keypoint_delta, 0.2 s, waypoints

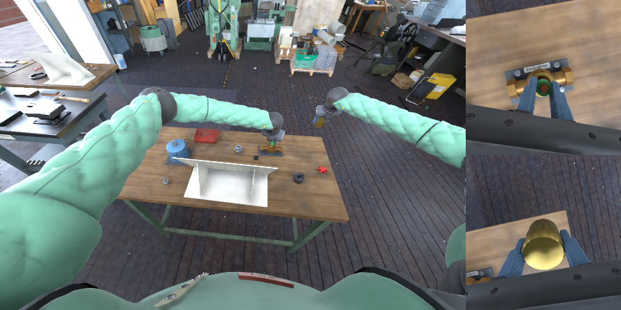R 502 609 779, 12 93 35, 99 -8 -11, 53. L 229 690 700, 19 93 32, 86 0 -52, 21. Head -3 49. Camera 1635, 0 76 65, 100 0 0

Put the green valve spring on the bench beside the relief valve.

R501499500509499498488501501 L501461500490500506508500496 E501496
